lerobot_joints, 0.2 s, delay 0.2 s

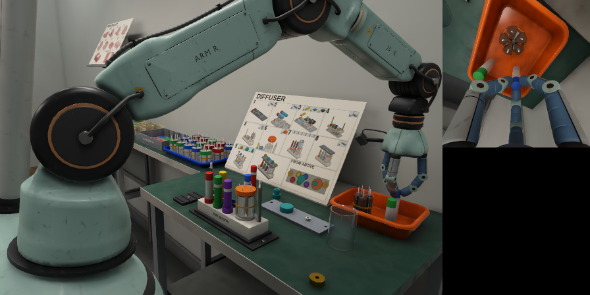R joints 17 46 62 4 62 -18, 593 -188 80, 1 0 -100, 100 0 1, 13, tips 0 -15 146, 13 7 146, -12 7 146. Torso joints 232. Base. Camera -169 -441 360, 63 73 -25, 76 -65 0
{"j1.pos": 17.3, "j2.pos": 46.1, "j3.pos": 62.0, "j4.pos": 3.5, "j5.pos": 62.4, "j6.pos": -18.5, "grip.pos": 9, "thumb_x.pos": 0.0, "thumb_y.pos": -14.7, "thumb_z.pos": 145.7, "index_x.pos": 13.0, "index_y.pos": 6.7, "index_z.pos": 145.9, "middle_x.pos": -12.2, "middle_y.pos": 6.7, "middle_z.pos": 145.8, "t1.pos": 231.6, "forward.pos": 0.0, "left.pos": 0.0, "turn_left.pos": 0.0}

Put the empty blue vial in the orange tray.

{"j1.pos": 17.3, "j2.pos": 46.1, "j3.pos": 61.9, "j4.pos": 3.5, "j5.pos": 62.5, "j6.pos": -18.5, "grip.pos": 14, "thumb_x.pos": 0.0, "thumb_y.pos": -18.2, "thumb_z.pos": 145.9, "index_x.pos": 15.0, "index_y.pos": 7.7, "index_z.pos": 145.9, "middle_x.pos": -15.6, "middle_y.pos": 8.0, "middle_z.pos": 146.1, "t1.pos": 231.6, "forward.pos": 0.0, "left.pos": 0.0, "turn_left.pos": 0.0}
